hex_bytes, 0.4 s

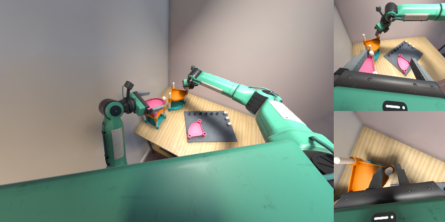R 168 640 665, -4 90 43, 99 -1 12, 34. L -65 435 361, 70 44 57, 63 0 -78, 110. Base. Camera 1650, 0 83 56, 100 0 0

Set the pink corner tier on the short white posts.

86C8066D4800800800B03800800800800800800000800800800
